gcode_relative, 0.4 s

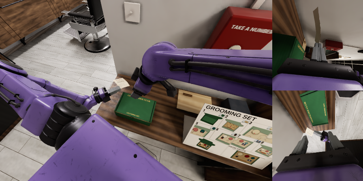R 319 179 359, 9 36 -93, -96 -20 -17, 70. L 360 360 157, 91 -42 0, 0 0 100, 0. Base. Head 35 56. Camera 107 42 714, 46 32 -83, 57 -82 0

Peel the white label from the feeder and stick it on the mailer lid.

T1 G91 G1 X-0.1 Y-1.5 Z-0.1
T2 G91 G1 X1.4 Y-0.5 Z-0.1 A0.0 B0.0 C0.0 S0.4
M100 (base) -6.0 -0.2 4.6
